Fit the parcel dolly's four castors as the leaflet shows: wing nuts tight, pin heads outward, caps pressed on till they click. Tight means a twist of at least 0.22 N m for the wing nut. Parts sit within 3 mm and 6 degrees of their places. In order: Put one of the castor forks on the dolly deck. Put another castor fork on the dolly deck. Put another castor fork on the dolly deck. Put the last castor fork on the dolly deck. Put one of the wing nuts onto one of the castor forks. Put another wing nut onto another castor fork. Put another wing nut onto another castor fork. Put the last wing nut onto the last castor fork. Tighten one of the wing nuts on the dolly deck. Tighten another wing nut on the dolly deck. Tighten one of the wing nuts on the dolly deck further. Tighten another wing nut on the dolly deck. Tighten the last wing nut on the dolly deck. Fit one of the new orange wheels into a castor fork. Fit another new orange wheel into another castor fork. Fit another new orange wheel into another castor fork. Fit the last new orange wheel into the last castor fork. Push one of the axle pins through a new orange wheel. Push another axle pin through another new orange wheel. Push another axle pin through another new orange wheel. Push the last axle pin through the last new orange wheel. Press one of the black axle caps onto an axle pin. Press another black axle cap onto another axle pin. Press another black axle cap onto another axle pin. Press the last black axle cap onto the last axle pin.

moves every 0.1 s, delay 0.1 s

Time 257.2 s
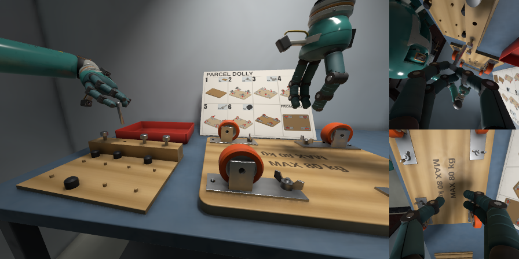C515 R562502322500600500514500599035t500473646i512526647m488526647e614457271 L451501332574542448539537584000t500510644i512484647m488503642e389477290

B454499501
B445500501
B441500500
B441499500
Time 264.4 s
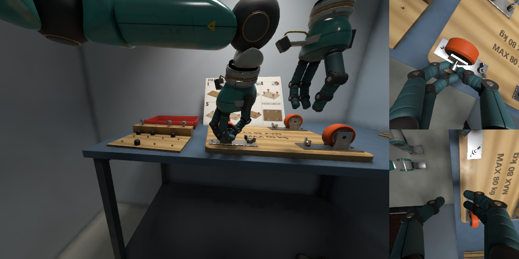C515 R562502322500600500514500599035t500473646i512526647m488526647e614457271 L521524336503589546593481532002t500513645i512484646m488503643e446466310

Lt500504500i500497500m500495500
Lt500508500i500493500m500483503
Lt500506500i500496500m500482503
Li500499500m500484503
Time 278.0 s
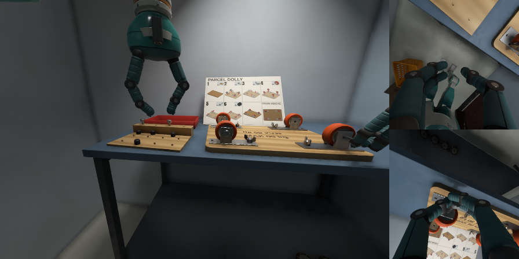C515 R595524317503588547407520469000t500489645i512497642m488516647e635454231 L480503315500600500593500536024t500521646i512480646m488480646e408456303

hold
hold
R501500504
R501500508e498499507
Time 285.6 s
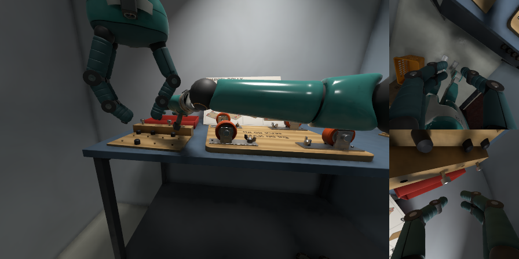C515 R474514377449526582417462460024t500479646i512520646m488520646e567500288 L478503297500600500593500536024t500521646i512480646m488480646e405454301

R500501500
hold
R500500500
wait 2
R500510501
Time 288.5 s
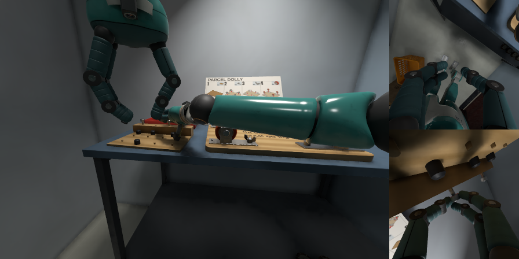C515 R474522377448526582417461460001t500489644i512516647m488499643e565505286 L478503297500600500593500536024t500521646i512480646m488480646e405454301

Rm500495498
hold
hold
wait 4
R499487500
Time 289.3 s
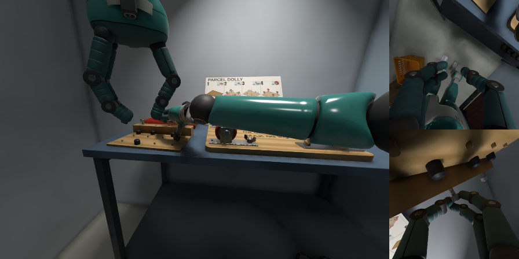C515 R474522377448526582417461460000t500490644i512516647m488497642e565505286 L478503297500600500593500536024t500521646i512480646m488480646e405454301

R499475500
R501470500
R501472500
R500470500
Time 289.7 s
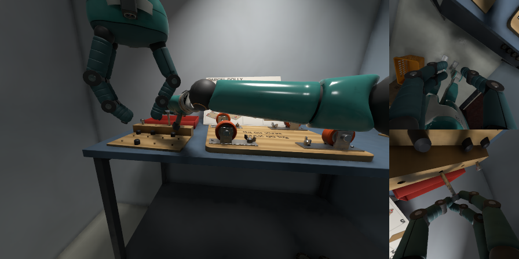C515 R474512377448526582417461460000t500490644i512516647m488497642e566500288 L478503297500600500593500536024t500521646i512480646m488480646e405454301

R500471500
R501482500t500515493i500479491
hold
hold
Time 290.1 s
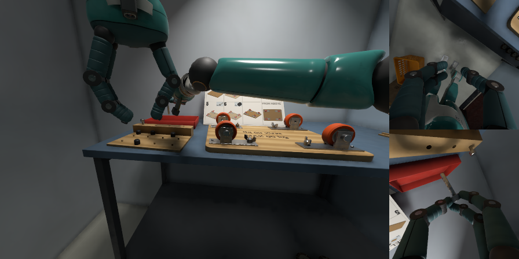C515 R474502377448526582417461460000t500490644i512516647m488497642e568494291 L478503297500600500593500536024t500521646i512480646m488480646e405454301

hold
B501500500
B506502500
B516504500
B527507500
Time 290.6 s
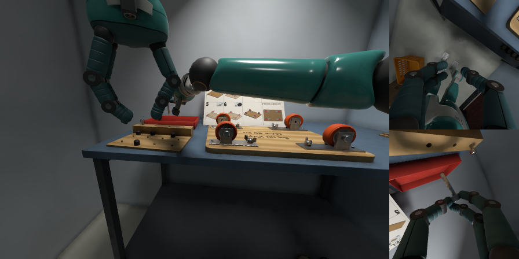C515 R474502377448526582417461460000t500490644i512516647m488497642e568494291 L478503297500600501593500536024t500521646i512480646m488480646e405455301

B537510500
B546512499
B554514499
B559515500
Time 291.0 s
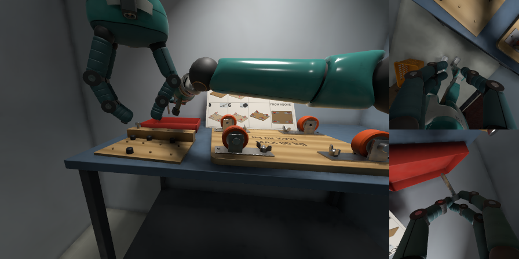C515 R474502377448526582417461460000t500490644i512516647m488497642e568494288 L478503297500600501593500536024t500521646i512480646m488480646e405454298

B561516500
B562516500
Ri500478490 B562516499
B559516499
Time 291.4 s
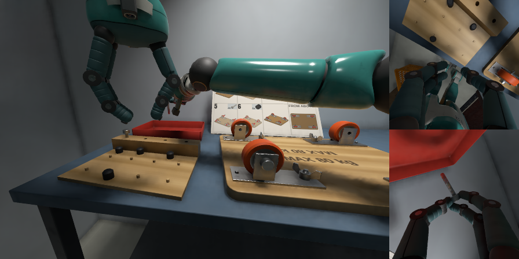C515 R474502377448526582417461460000t500490644i512516647m488497642e568494287 L478503297500600500593500536024t500521646i512480646m488480646e406454298

B553514500
B546512500
B538510500
Rt500514494 B528507500
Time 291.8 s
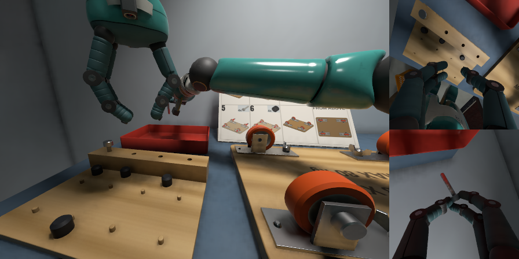C515 R474503377448526582417461460000t500490644i512516647m488497642e568493288 L478503297500600500593500536024t500521646i512480646m488480646e405454299

B518505500
hold
hold
hold
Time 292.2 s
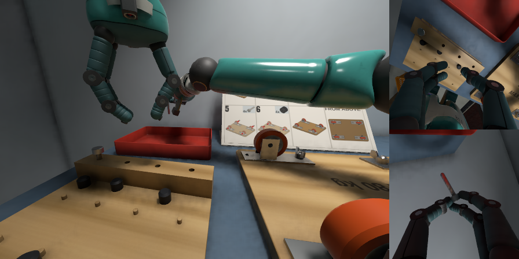C515 R474503377448526582417461460000t500489644i512516646m488497642e568493291 L478503297500600500593500536024t500521646i512480646m488480646e405454301

hold
hold
hold
hold
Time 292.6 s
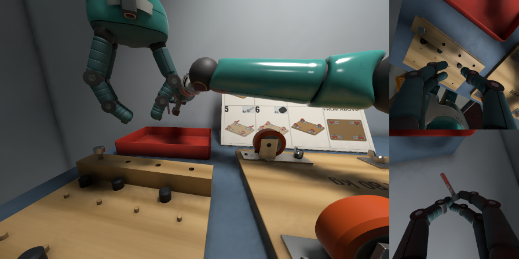C515 R474503377448526582417461460000t500489644i512516646m488497642e568494291 L478503297500600500593500536024t500521646i512480646m488480646e405454301

hold
R502487499
R505473499
R514462497
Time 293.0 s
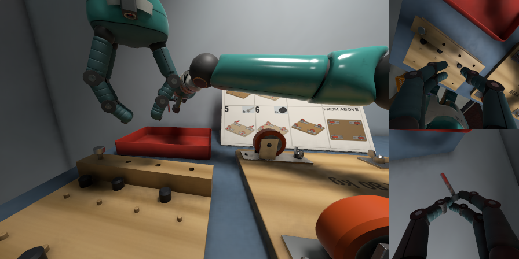C515 R475499377448526582417461460000t500489644i512516646m488497642e568492291 L478503297500600500593500536024t500521646i512480646m488480646e405454301

R524460494
R535464491
R542472489
R547481488
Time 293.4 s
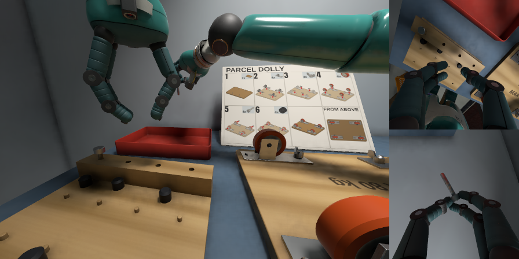C515 R487483374448526582417461460000t500489644i512516646m488497642e579483291 L478503297500600500593500536024t500521646i512480646m488480646e405454301

R550488487498500500500
R551493487493500500500e545477479
R551496488487500500500e541469478
R552499488483501499500i500477489m500495497
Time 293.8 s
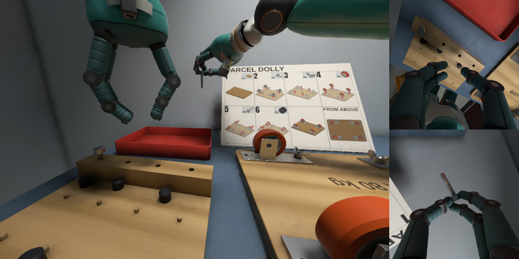C515 R509478368449532580417458463000t500489644i512516646m488497642e599476284 L478503297500600500593500536024t500521646i512480646m488480646e405455301

R553503487480501498500
R551503487480501498500
R550505487479502499500
R550508487479503498500
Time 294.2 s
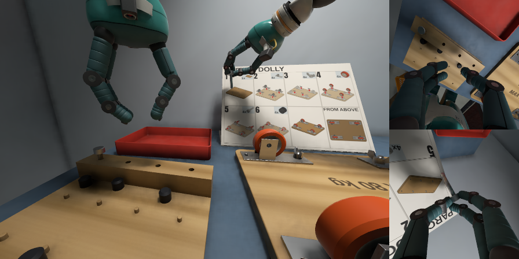C515 R532480363451555568415452478000t500489645i512516646m488497642e613463274 L478503297500600500593500536024t500521646i512480646m488480646e405454301

R549510487480503497500
R548511486480504497500
R548513486480504497500
R548514487481505496500
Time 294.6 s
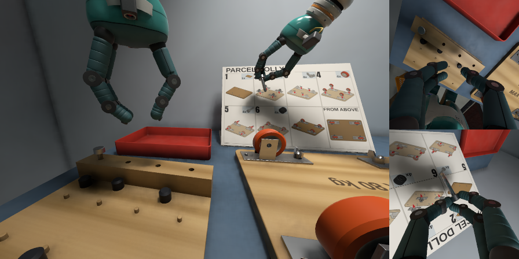C515 R554485356457575551413452497000t500489645i512516646m488497642e619459267 L478503297500600500593500536024t500521646i512480646m488480646e405454301

R549516487481505496500e503494496
R548517487481505495500e501494498
R547518487481506494500e499496500
R545519487482506494500e498497502
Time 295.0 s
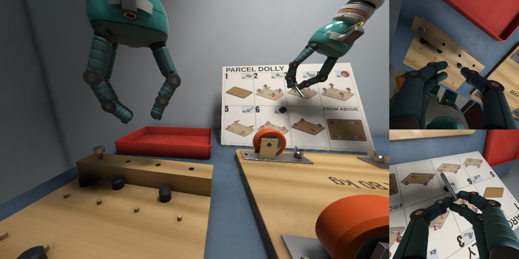C515 R576492350466589530410459517000t500489645i512516646m488497642e621457264 L478503297500600500593500536024t500521646i512480646m488480646e405454301

R545521486482506493500
R545524486482507492500
R543524486483507492500
R542527485483507491500
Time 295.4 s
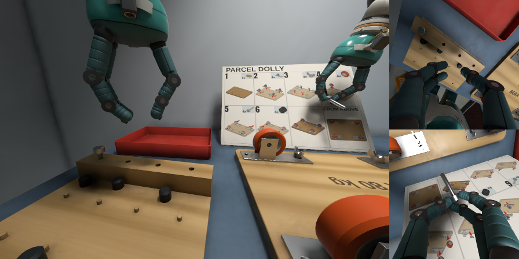C515 R596502343477597508409476535000t500489645i512516646m488497642e620457266 L478503297500600500593500536024t500521646i512480646m488480646e405454301

R540529484483507491500
R536533484483506490500
R530535483485506490500
R519531484488505492500
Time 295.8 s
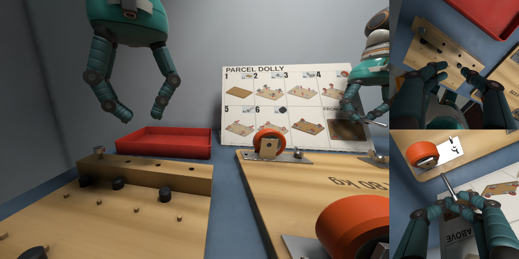C515 R613515336490598484412499547000t500489645i512516646m488497642e616461270 L478503297500600500593500536024t500521646i512480646m488480646e405454301

R509522487492503494500
R503512492496502496500
hold
hold
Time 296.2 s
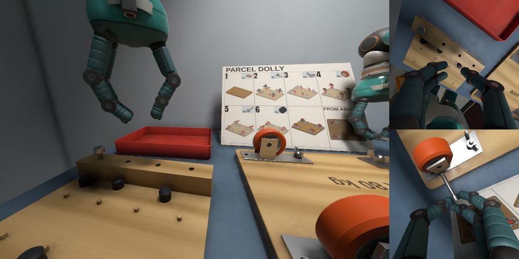C515 R617523331497597474414510551000t500489645i512516646m488497642e615465271 L478503297500600500593500536024t500521646i512480646m488480646e405454301

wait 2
R500501497497503501500
R501502494494505501500e494499506
hold
R500500499499501500500
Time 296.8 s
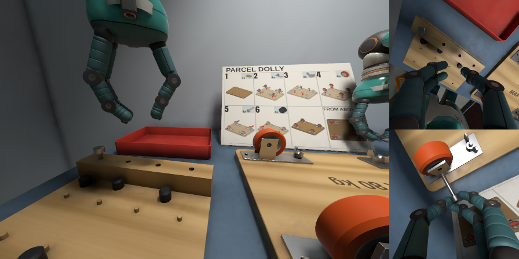C515 R617524329495595470416512553000t500489645i512516646m488497642e614465272 L478503297500600500593500536024t500521646i512480646m488480646e405454301

R500501499
hold
hold
R500500498
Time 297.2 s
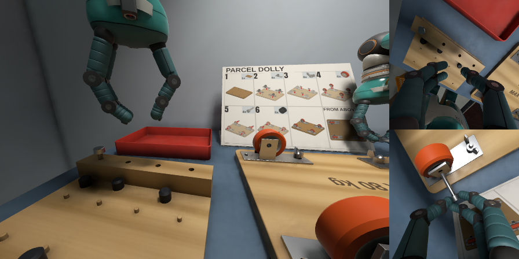C515 R617524329495595470417512554000t500489645i512516646m488497642e614465272 L478503297500600500593500536024t500521646i512480646m488480646e405454301

R500500495501501500500
R499500493
R499500494
R500500497
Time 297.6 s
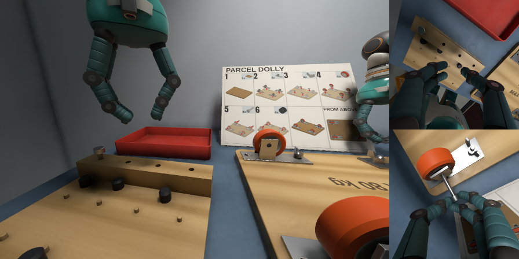C515 R617524327494595471417512555000t500489645i512516646m488497642e617464270 L478503297500600500593500536024t500521646i512480646m488480646e405454301

hold
hold
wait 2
R499500496
R498500491
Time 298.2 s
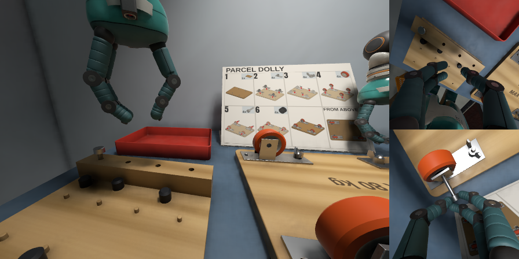C515 R617524326494595470417512555000t500489645i512516646m488497642e617464269 L478503297500600500593500536024t500521646i512480646m488480646e405454301

R499500488
R499500487
R498500488
R498500489
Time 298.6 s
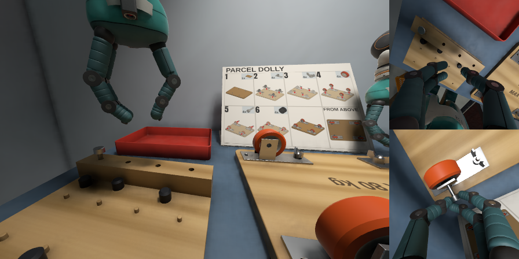C515 R616524321495595471417512555000t500489645i512515646m488497642e621464265 L478503297500600500593500536024t500521646i512480646m488480646e405454301

R499500493
hold
hold
hold
Rt500508497i500488496m500498499
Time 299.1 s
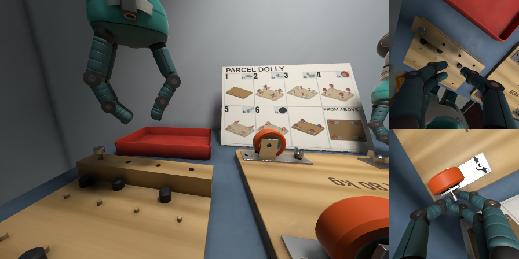C515 R616524319494595471417512555000t500489645i512515646m488497642e623463262 L478503297500600500593500536024t500521646i512480646m488480646e405454301

Rt500501500i500499500m500500501
Rt500499500i500501500m500502500
Rt500497500i500502500m500503500
Rt500496499i500503499m500504499
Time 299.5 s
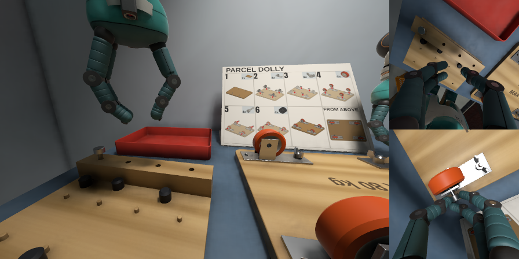C515 R616524319494595470417512555003t500487645i512517647m488498642e623463262 L478503297500600500593500536024t500521646i512480646m488480646e405454301

Rt500493500i500507500m500513502
Rt500493500i500507500m500517503
Rt500495501i500503501m500516504
Ri500498500m500511503
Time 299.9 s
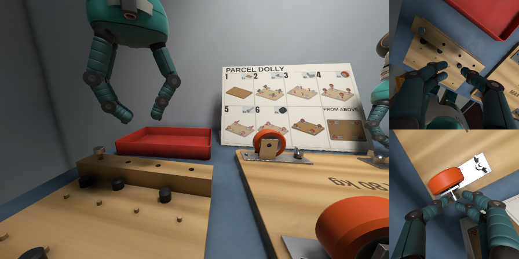C515 R616524319494595470417512555020t500480645i512523646m488511644e623463262 L478503297500600500593500536024t500521646i512480646m488480646e405454301

Ri500496500
Rm500503501
hold
Rm500501500
Rm500501500
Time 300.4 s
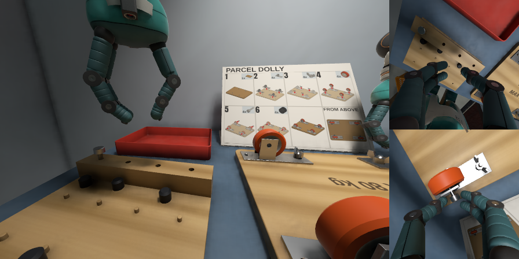C515 R616524319494595470417512555024t500479646i512520646m488519646e623463262 L478503297500600500593500536024t500521646i512480646m488480646e405454301

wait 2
R499500506
R496500516
R491500518
R486500509
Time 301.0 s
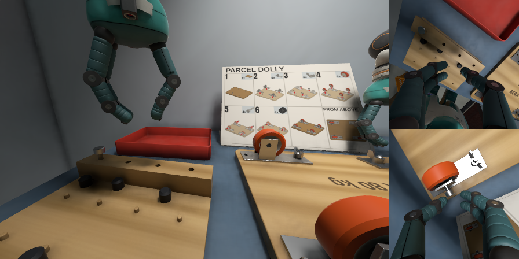C515 R615524323494595470417512555024t500479646i512520646m488520646e621464265 L478503297500600500593500536024t500521646i512480646m488480646e405454301

R487500499
R492500492
R497500491
hold
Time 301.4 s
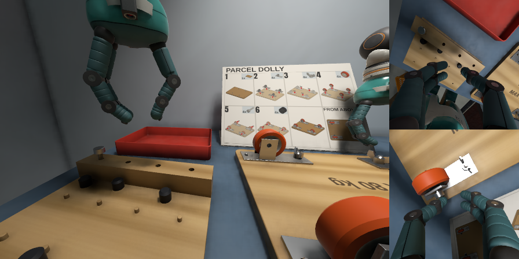C515 R610524322495595471417512555024t500479646i512520646m488520646e620464266 L478503297500600500593500536024t500521646i512480646m488480646e405454301

R504498500
R510495502
R513493503
R512494503
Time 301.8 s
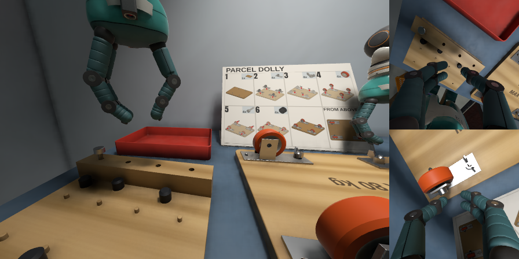C515 R613523322494595471417512555023t500479646i512520646m488520646e621464265 L478503297500600500593500536024t500521646i512480646m488480646e405454301

R508496502
hold
R501500500
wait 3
R491487501501497503500 L488490512
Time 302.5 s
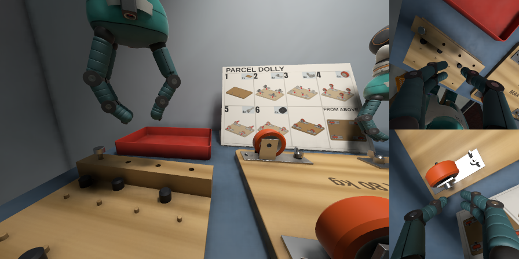C515 R616521323494595470417512555023t500479646i512520646m488520646e620463266 L478503297500600500593500536024t500521646i512480646m488480646e405454301

R481475501503494507500e502489496 L476480525
R466475498505492510500e505488492 L470476530
R454482495506490512500e506493492 L470476531
R449487495507489513500 L473477528
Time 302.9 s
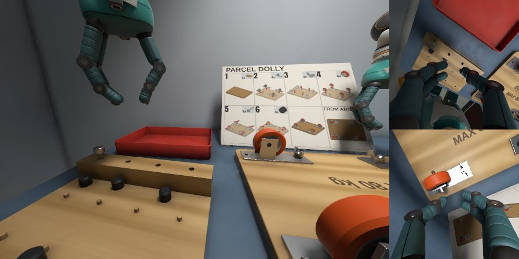C515 R608513323488596474413502548023t500479646i512520646m488520646e621460264 L470496306500600500593500536024t500521646i512480646m488480646e398452296

R448490494507488514500 L477480525500500501500
R447491494508488514500 L486488515
R447493494509489513500
R448494494509489513500e502501497
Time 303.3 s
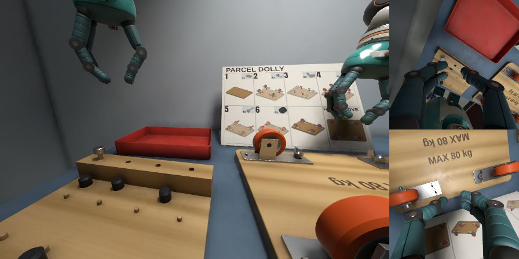C515 R584508321473594481407480531023t500479646i512520646m488520646e623460261 L460488316500600500593500536024t500521646i512480646m488480646e393449292

R448495495510489513500
R447496495511489512500
R447497494511489512500
R447496494512490511500
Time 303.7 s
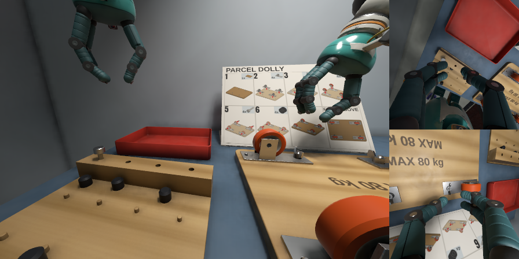C515 R560506318458590490409459511023t500479646i512520646m488520646e623462261 L460488316500600500593500536024t500521646i512480646m488480646e393449293

R447497494512490511500e494508509
R447498494513490511500e493508510
R446499494513490511500e492510511
R447499494514491510500
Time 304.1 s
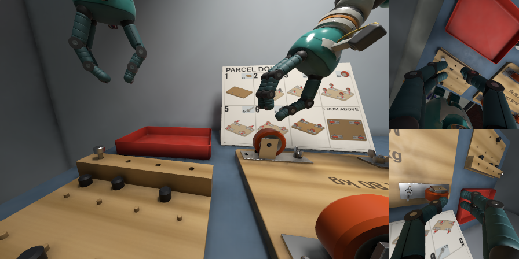C515 R537504316445584498417445488023t500479646i512520646m488520646e621465265 L460488316500600500593500536024t500521646i512480646m488480646e393449293

R447500494514491509500
R446501494515491509500
R446501494515492509500
R447501494515493509500e479513518
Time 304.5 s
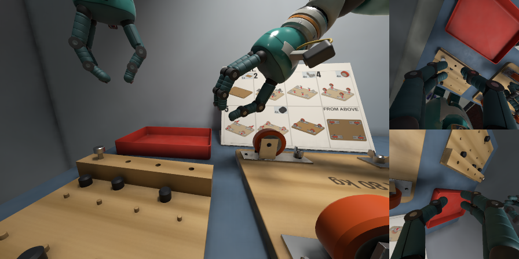C515 R513504313433574507429439464023t500479646i512520646m488520646e615471272 L460488316500600500593500536024t500521646i512480646m488480646e393449293

R447502494516493508500e476513519
R447503494517493508500e473515519
R446505494517493507500
R447505494517494507500
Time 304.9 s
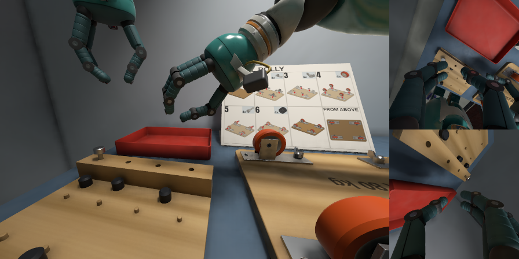C515 R489505310424563515442442443023t500479646i512520646m488520646e604478280 L460488316500600500593500536024t500521646i512480646m488480646e393449293

R447508494517495507500
R450511494517496506500
R454513495517496506500
R467515497513497505500
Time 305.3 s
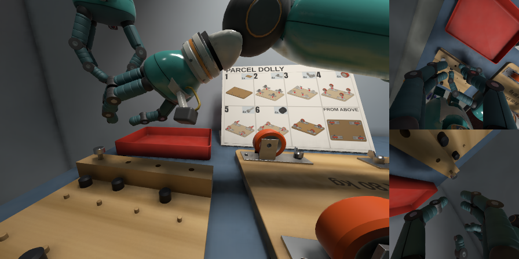C515 R465508308416550522453454425023t500479646i512520646m488520646e588489287 L460488316500600500593500536024t500521646i512480646m488480646e393449293

R481514499509499503500
R492509499
hold
hold
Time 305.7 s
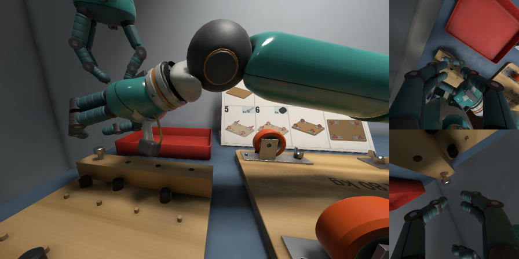C515 R455513307413542526457463418023t500479646i512520646m488520646e579498286 L460488316500600500593500536024t500521646i512480646m488480646e393449293

hold
hold
R500511501
R499520501
R499520501
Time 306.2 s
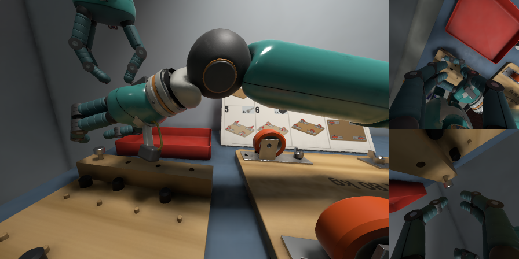C515 R455517307413542527457463418023t500479646i512520646m488520646e579500286 L460488316500600500593500536024t500521646i512480646m488480646e393449293

R500515500
R500509500
hold
hold
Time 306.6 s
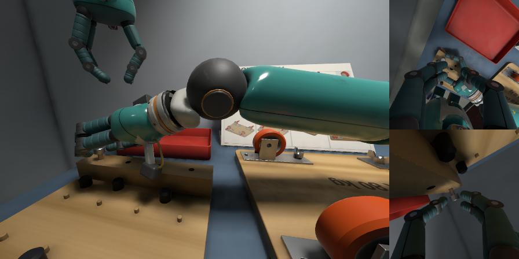C515 R455522307413542527457463418023t500479646i512520646m488520646e579504284 L460488316500600500593500536024t500521646i512480646m488480646e393449293

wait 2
R499499499t500505500i500495500m500495500
hold
Rt500506500
Rt500505500i500495500m500495500
Rt500505500i500495500m500495500
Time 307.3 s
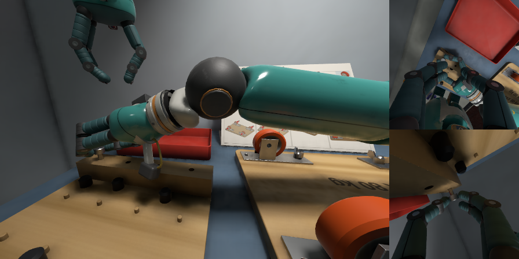C515 R455522307413542527457463418015t500484646i512516646m488516646e579504284 L460488316500600500593500536024t500521646i512480646m488480646e393449293

Rt500500499i500501500m500495500
Rt500500499i500500499m500495500
Ri500500499m500495500
Rm500495500
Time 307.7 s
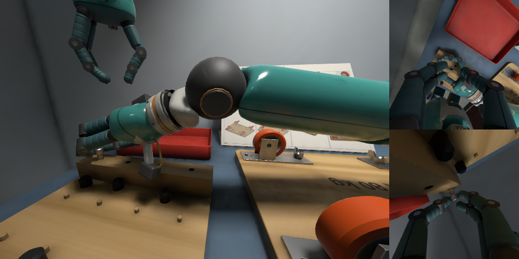C515 R455522307413542527457463418011t500485646i512516647m488510647e579504284 L460488316500600500593500536024t500521646i512480646m488480646e393449293

Rm500498500
Rt500508497i500494498m500496498
R500500499t500516493i500488495m500491495
Rt500520490i500483493m500487492
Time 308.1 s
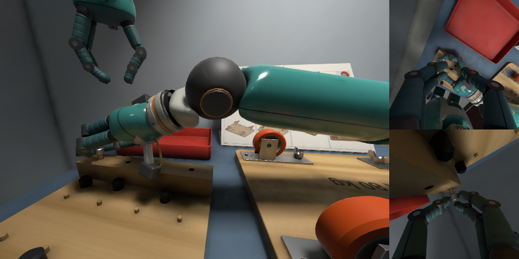C515 R455522307413542527457463418008t500485645i512516647m488506646e579504284 L460488316500600500593500536024t500521646i512480646m488480646e393449293

Rm500489494
Rt500516492i500481492m500493497
Rt500515493m500495498
R500497500
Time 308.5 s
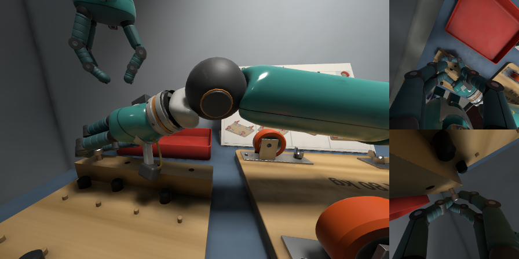C515 R455522307413542527457463418000t500490643i512516646m488497641e579504284 L460488316500600500593500536024t500521646i512480646m488480646e393449292

R500487500
R500476500
R501471501499500500500
R505472503496501499500
